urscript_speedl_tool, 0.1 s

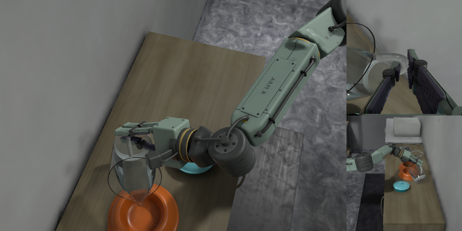R -111 657 332, -82 43 37, -14 -78 61, 11. Camera 830, -2 87 50, 100 2 0

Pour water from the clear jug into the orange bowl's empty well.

speedl(in_tool([0.004, -0.009, -0.005, 0.00, 0.00, 0.00]), a=5)
rq_move(255)
